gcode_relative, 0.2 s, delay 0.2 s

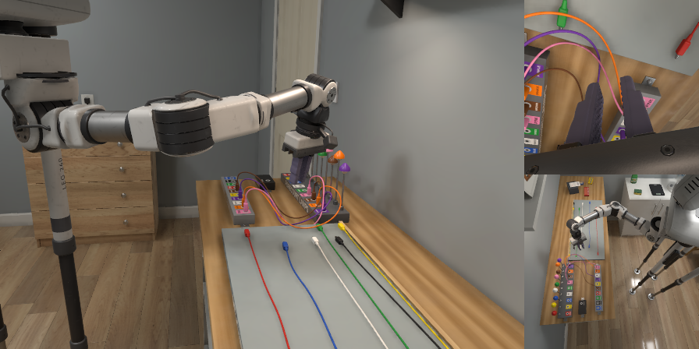R 751 222 162, -18 14 -97, -60 -80 0, 19. Base. Camera 837 -734 442, -18 95 -28, 98 19 3

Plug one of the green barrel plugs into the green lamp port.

G91 G1 X28.9 Y-11.4 Z-20.0 A7.6 B6.4 C-9.7 S18.7
